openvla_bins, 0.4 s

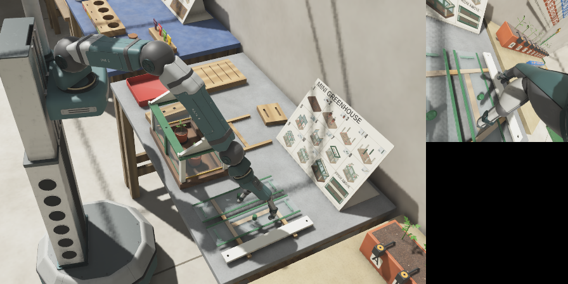R 142 217 1464, -11 73 67, 90 36 -25, 96, tips 15 -12 123, 21 105 124, 4 103 125. Base. Camera 1233, 5 -73 -68

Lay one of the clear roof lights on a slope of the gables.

128 130 132 129 130 129 207 128 142 129 128 118 129 128 118 128 128 128 128
